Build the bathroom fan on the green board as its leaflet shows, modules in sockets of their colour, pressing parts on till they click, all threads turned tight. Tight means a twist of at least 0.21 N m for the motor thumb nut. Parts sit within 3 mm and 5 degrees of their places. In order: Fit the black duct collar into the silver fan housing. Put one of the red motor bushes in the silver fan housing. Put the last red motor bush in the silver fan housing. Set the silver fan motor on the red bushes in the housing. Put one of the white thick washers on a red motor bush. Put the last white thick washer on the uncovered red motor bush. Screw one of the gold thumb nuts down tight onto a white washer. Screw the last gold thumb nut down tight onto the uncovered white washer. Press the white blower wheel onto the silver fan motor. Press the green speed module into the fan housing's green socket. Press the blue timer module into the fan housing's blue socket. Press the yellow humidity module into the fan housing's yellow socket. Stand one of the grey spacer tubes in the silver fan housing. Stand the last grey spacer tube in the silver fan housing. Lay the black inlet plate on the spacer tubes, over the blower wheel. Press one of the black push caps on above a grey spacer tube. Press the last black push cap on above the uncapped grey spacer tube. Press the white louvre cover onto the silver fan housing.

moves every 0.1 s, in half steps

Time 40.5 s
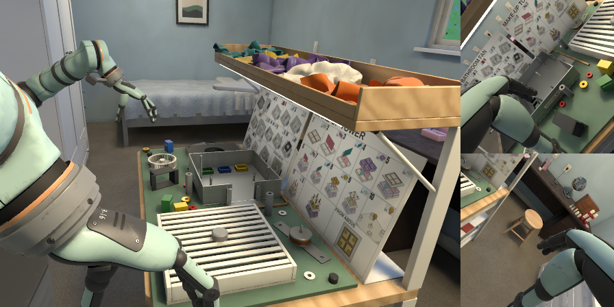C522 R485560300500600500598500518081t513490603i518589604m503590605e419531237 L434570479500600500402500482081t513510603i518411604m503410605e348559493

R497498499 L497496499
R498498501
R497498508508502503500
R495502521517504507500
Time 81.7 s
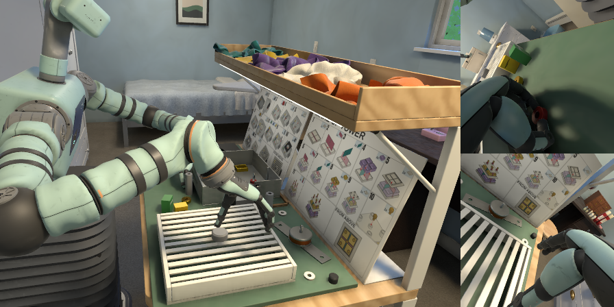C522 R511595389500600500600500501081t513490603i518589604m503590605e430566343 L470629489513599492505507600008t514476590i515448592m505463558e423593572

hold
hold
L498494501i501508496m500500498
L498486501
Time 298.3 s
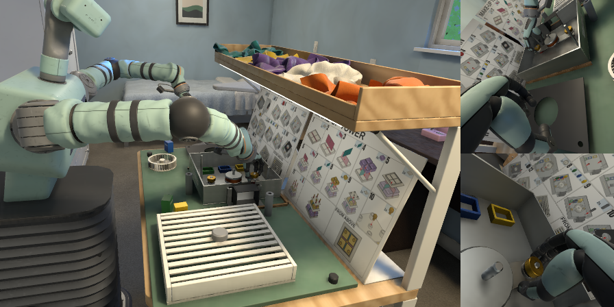C522 R525620499510599514558483580035t512516604i518564606m503563605e479548414 L464595566500600500417500556019t514483590i514439592m505464562e375552603

R503492496504462498500i499497499m500499500
R501492497502462499500
R500496496501460502500
R502498495500442500500
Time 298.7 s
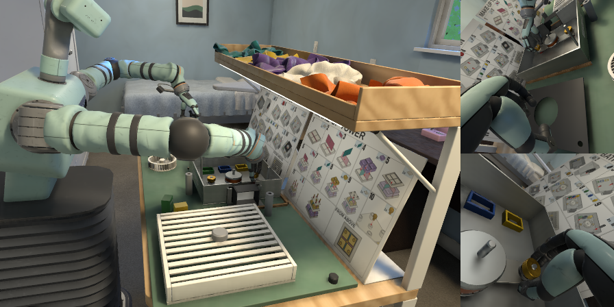C522 R526619499505598517527483595034t512516604i517563605m503562605e480558410 L464595566501600500418500557019t514483590i514439592m505464562e375552603

R503496496500418500500i500499500
R498498496503432501500
R492500497504470500500
hold
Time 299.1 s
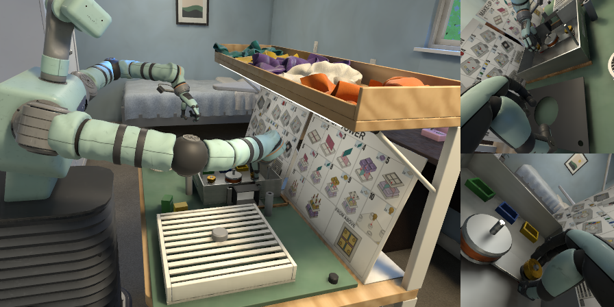C522 R526620499498598519490481598033t512516604i517562605m503562605e478571418 L464595567501600500418500557019t514483590i514439592m505464562e375552603

hold
R498496496500500500500
hold
Rt501503500i501500500
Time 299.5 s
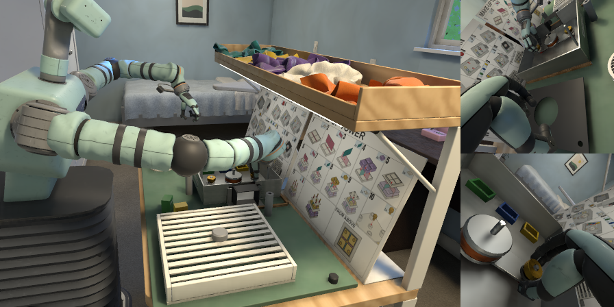C522 R525619499498598519490481598034t512516604i518562605m503563605e478571418 L464595567501600500418500557019t514483590i514439592m505464562e375552603

Rt501504500
Ri500501500
Rt500504500i499500500
hold
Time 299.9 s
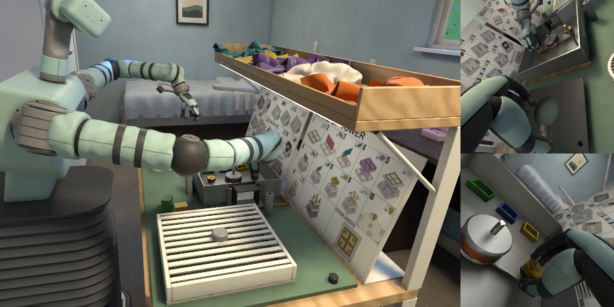C522 R526619499498598519490481598029t513521604i518563605m503563605e478571418 L463595566501600500418500557019t514483590i514439592m505464562e375552603

Rt500503500
Rt500503500
Rt500503500
Rt500503500
hold
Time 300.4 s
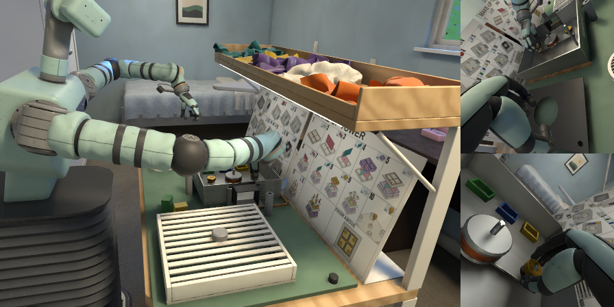C522 R525619499498598519490481598025t513525604i517563605m503563605e478571418 L463595567501600500417500557019t514483590i514439592m505464562e375552603

Rt500502500
Rt500502500
Rt500502500
Rt499503500
Rt500505498i500495499m500497499
Rt501512496i500490498m500494498
R497496499500508500500t502516494i500487497m500493498
R499496503498538501500t502516494m500493498
